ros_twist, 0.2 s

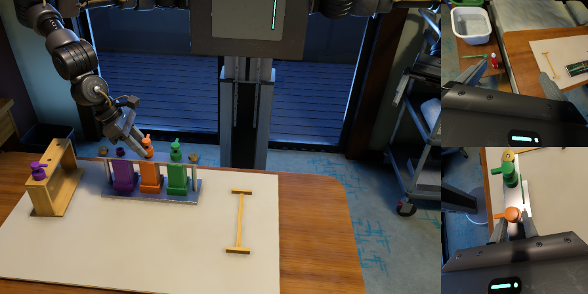R 480 -249 166, -4 54 -84, 100 9 1, 31. L 479 428 347, 69 -34 -64, -42 -91 3, 110. Base. Camera 1289 56 820, -79 -9 -61, -12 99 1

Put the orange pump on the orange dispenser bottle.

right_twist: {linear: {x: -0.002, y: -0.001, z: -0.002}, angular: {x: 0.00, y: 0.00, z: -0.35}}
right_gripper: {position: 0.021}
left_twist: {linear: {x: 0.000, y: 0.000, z: 0.000}, angular: {x: 0.00, y: 0.00, z: 0.00}}
left_gripper: {position: 0.110}
cmd_vel: {linear: {x: 0.000, y: 0.000}, angular: {z: 0.00}}
